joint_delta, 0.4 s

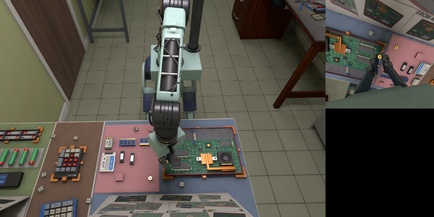R joints -1 37 -8 73 5 71 -38, 614 -37 929, 1 0 -100, 53 -85 1, 13. Torso joints 246. Base. Camera 922 -45 1648, -60 0 -80, 2 100 -2

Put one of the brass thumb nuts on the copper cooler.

R505484564525461488195494 B500500500
